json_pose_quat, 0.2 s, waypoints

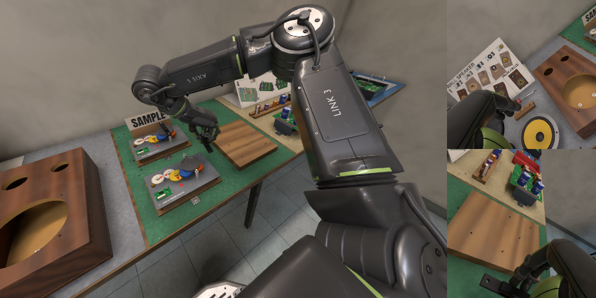R 465 -216 108, 2 -3 -100, -21 -98 3, 8, tips 15 35 124, 24 56 126, 6 59 125, -10 43 56, -22 42 51. L 249 346 353, 0 0 -100, -100 0 0, 96, tips 15 12 123, 21 -106 124, 4 -106 125, -13 -107 122, -28 -104 102. Base. Head -33 42. Camera 90 -44 433, 62 -40 -67, -54 -84 0
{"right": {"position": [0.465, -0.216, 0.108], "rotation": [0.015, 0.994, -0.106, 0.013], "gripper": 0.008, "thumb": [0.015, 0.035, 0.124], "index": [0.024, 0.056, 0.126], "middle": [0.006, 0.059, 0.125], "ring": [-0.010, 0.043, 0.056], "little": [-0.022, 0.042, 0.051]}, "left": {"position": [0.249, 0.346, 0.353], "rotation": [0.000, 0.708, -0.706, 0.001], "gripper": 0.096, "thumb": [0.015, 0.012, 0.123], "index": [0.021, -0.106, 0.124], "middle": [0.004, -0.106, 0.125], "ring": [-0.013, -0.107, 0.122], "little": [-0.028, -0.104, 0.102]}, "base": [0.000, 0.000, 0.000], "head": [-0.575, 0.737]}

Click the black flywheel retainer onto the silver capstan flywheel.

{"right": {"position": [0.446, -0.172, 0.104], "rotation": [0.019, 0.998, -0.059, 0.012], "gripper": 0.000, "thumb": [0.016, 0.045, 0.121], "index": [0.023, 0.050, 0.124], "middle": [0.006, 0.055, 0.123], "little": [-0.021, 0.041, 0.052]}, "left": {"position": [0.249, 0.347, 0.353]}, "head": [-0.572, 0.737]}
